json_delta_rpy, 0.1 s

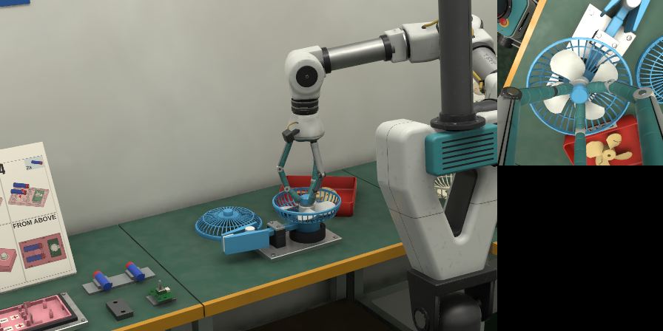R 496 36 908, 0 0 -100, 99 11 0, 21, tips 0 -17 199, 15 7 199, -14 9 198. Camera -1064 831 1624, 87 -36 -34, -40 -91 -4

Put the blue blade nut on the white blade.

{"arm": {"position": {"x": 0.2, "y": -0.4, "z": -0.1}, "rotation": {"roll": -0.1, "pitch": 0.0, "yaw": -12.3}, "grip": 0.04}}
